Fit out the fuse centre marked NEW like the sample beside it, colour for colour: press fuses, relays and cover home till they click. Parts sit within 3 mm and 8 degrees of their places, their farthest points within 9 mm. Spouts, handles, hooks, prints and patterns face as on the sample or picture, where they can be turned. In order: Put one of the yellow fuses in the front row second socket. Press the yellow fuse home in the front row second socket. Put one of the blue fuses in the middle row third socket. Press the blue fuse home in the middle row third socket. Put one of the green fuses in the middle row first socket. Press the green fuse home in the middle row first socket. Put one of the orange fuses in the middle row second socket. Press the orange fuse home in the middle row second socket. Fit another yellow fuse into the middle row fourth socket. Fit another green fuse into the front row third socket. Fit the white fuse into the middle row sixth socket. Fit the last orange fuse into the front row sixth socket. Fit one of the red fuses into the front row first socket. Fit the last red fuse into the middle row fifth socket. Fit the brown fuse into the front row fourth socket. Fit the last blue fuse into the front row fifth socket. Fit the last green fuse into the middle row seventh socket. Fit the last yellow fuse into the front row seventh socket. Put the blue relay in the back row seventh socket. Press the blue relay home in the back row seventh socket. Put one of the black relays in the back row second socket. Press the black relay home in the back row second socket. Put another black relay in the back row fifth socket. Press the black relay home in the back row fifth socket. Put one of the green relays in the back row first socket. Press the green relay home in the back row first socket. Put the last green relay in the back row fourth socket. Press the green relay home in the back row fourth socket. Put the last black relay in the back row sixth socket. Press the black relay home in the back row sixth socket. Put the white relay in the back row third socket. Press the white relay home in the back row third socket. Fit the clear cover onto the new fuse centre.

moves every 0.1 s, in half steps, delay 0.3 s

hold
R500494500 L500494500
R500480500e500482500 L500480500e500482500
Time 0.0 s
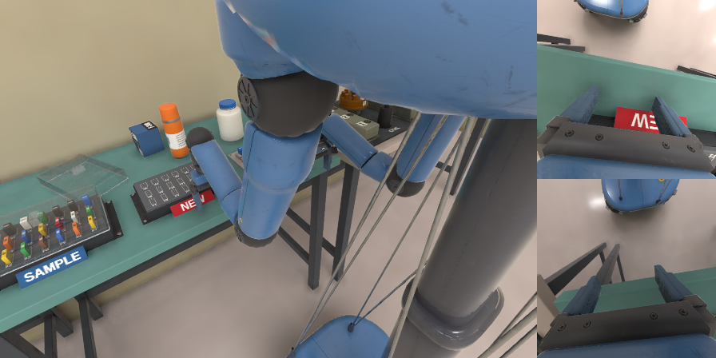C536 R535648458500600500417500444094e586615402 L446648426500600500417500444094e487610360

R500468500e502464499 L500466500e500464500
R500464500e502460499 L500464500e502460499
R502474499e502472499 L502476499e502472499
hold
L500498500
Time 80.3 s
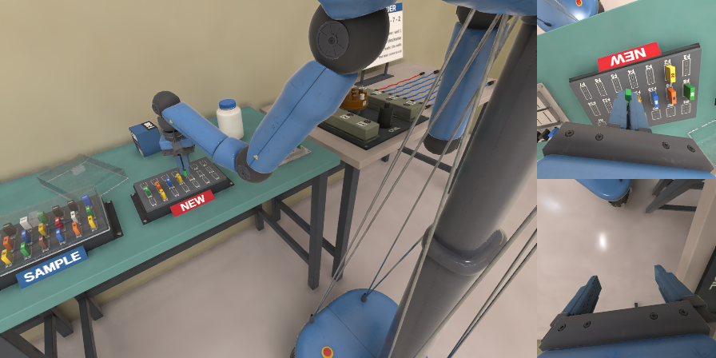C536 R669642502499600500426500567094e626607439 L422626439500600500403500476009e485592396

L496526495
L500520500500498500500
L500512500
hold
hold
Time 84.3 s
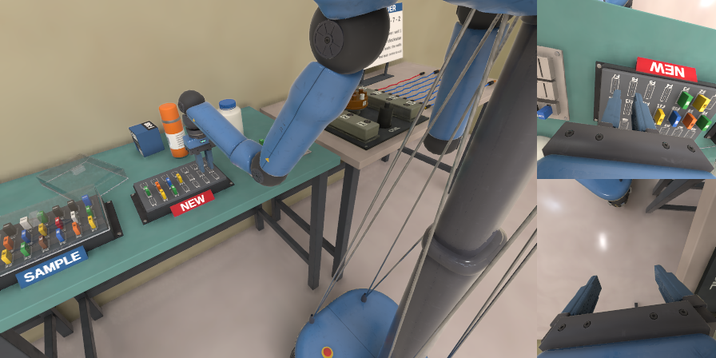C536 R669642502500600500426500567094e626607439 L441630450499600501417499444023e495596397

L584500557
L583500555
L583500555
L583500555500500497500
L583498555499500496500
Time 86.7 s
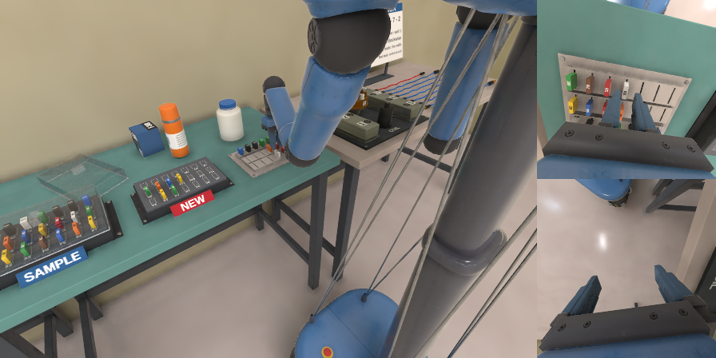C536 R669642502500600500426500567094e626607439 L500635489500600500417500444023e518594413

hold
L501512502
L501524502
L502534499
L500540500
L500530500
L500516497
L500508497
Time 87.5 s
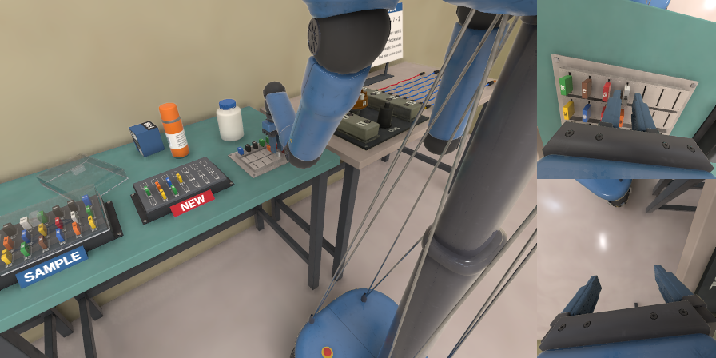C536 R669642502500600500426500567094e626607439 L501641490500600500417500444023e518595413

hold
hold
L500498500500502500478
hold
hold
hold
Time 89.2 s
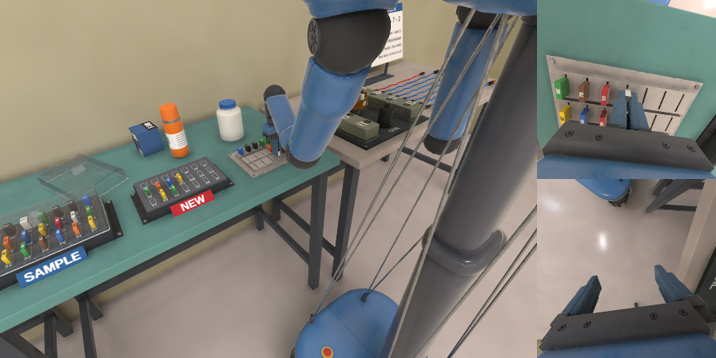C536 R669642502500600500426500567094e626607439 L501642489500600500417500444009e518595412

L449452479504500499500
L430468471508498501500
L415486462505500504500
L409496457502500503500
L407500458
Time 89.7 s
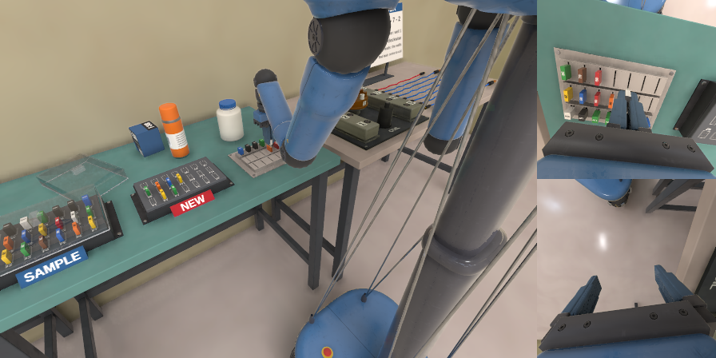C536 R669643502499600500426500567094e626607439 L492628486500600503417501444009e515594413

L408498460498500501500
L408498460
L409500457496500501500
L407502455494500499500
L409500457493500498500
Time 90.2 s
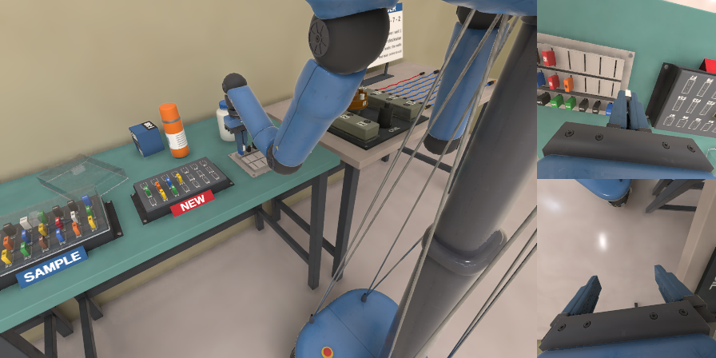C536 R669642502499600500426500567094e626607439 L464626473499600504417501444009e504595407

L410498458
L414498460
L428502465500500500500
L445504474
L465514484
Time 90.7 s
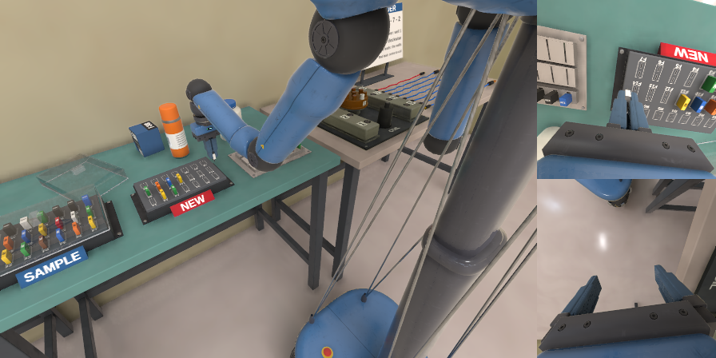C536 R669642502500600500426500567094e626607439 L438626461500600500417500444009e491590406

L482526493
L496526498
L500520500
hold
L502502499
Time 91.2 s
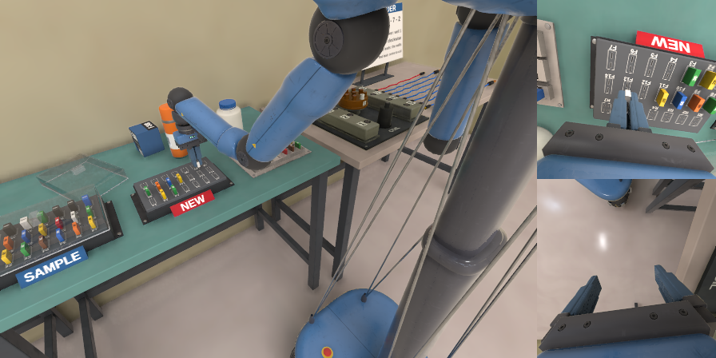C536 R669642502500600500426500567094e626607439 L429631457500600500417500444009e487589404

hold
L500500500
hold
hold
hold
hold
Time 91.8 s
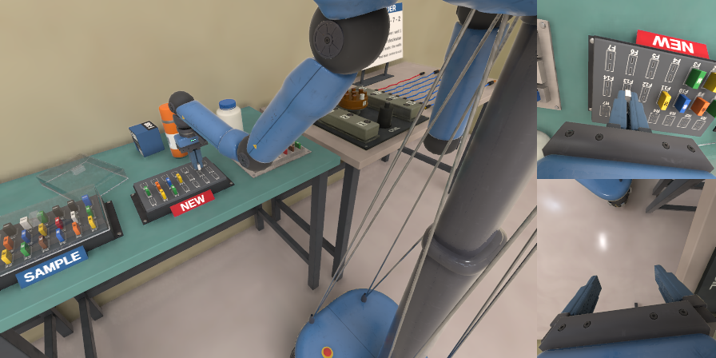C536 R669642502500600500426500567094e626607439 L429633457500600500417500444009e487589404

hold
L502504499
L503512498
L503518498
L502520499
L500524500
L502528499
L502526499
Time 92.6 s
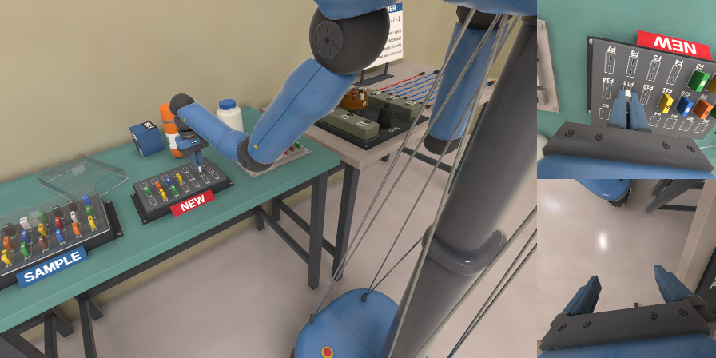C536 R669642502500600500426500567094e626607439 L430635457500600500417500444009e488590403

L502526499
L502524499
hold
hold
L500512497
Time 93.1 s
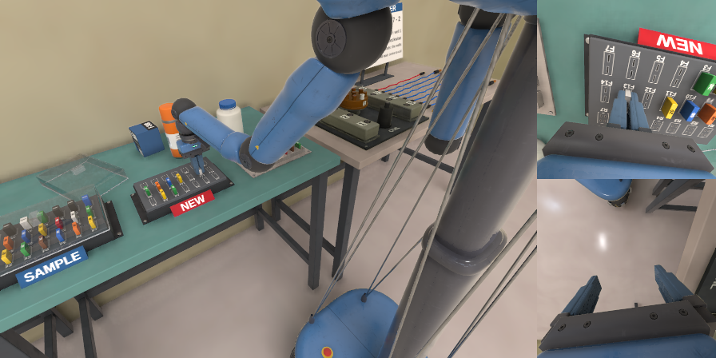C536 R670642501499600500426499567094e626607439 L430638457499600501417500444009e488590403

L500504497499500498511
L502500499
hold
hold
hold
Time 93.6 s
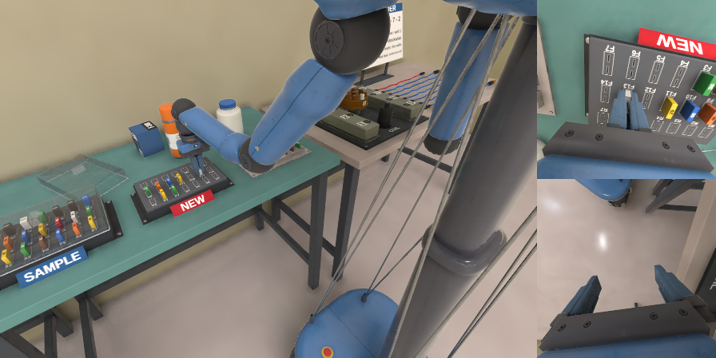C536 R669643502500600500426500567094e626607439 L430638457500600501417500444009e488590403

hold
hold
L500492500
L500482500
L501468502500500500503
L508460504
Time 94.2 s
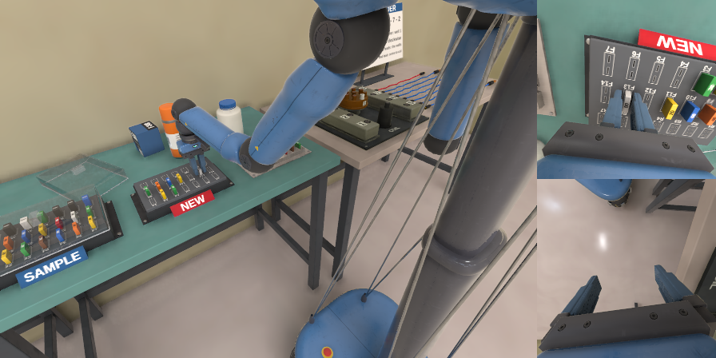C536 R669642502500600500426500567094e626607439 L430638457500600500417500444020e488590403

L522470516
L539482528
L559492540
L576498553
L585500558
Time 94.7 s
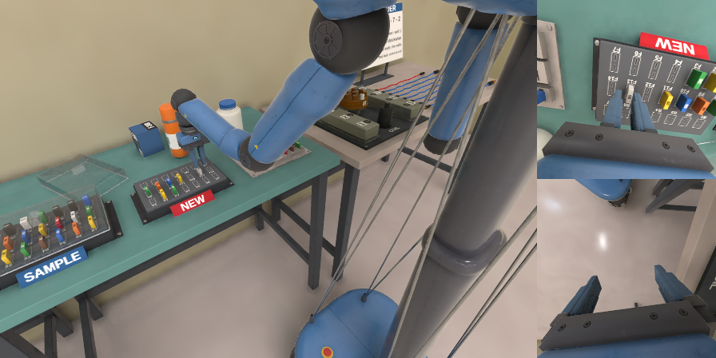C536 R669642501500600500426500567094e626607439 L432631459500600500417500444020e489590404

L586500560
L586500560
L586500560
L585500561
L585500561
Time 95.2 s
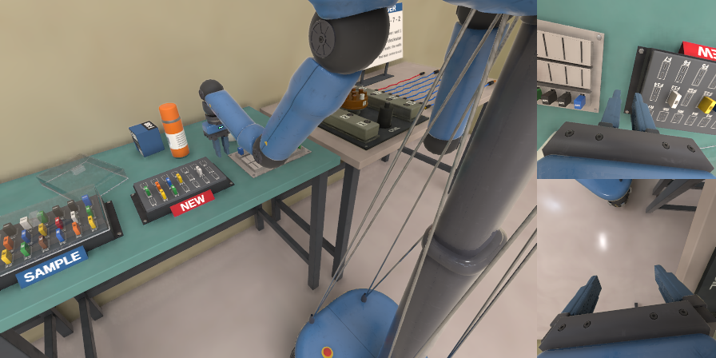C536 R669642502500600500426500567094e626607439 L453630473500600500417500444023e498591410

L586500560
L585500558
L576498553
L564502544
L544512531
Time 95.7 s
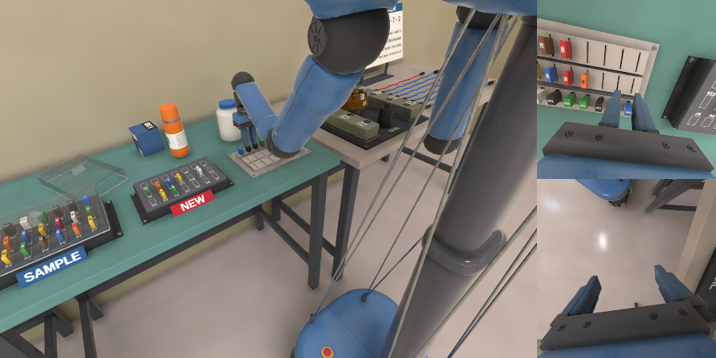C536 R669642502500600500426500567094e626607439 L477630490500600500417500444023e507589418

L526522518
L510522507
L503518500
L500510500
hold
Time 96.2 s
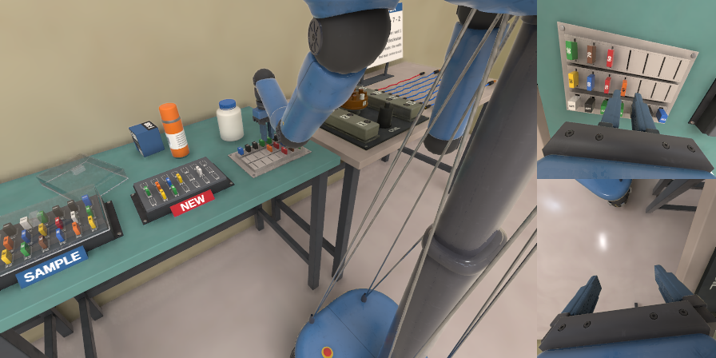C536 R669642502500600500426500567094e626607439 L492633501500600500417500444023e513586424

L500500500
hold
L499502498
L499512498
L500524500
L500534500
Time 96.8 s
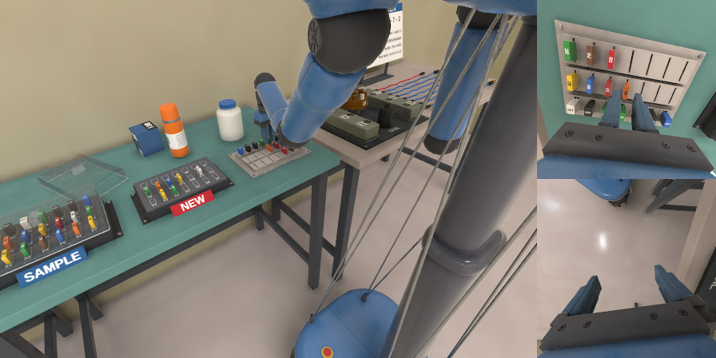C536 R669642502500600500426500567094e626607439 L493635501500600500417500444023e513586424

L502538499
L502530499
L500516500
L500506500
hold
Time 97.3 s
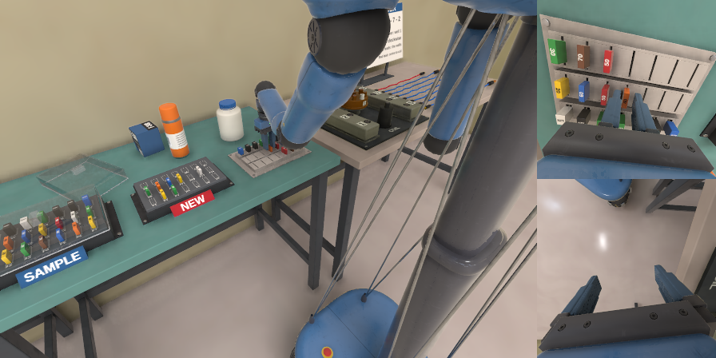C536 R669642502500600500426500567094e626607439 L493644501500600500417500444023e513586424

hold
L500500500500500500478
hold
hold
hold
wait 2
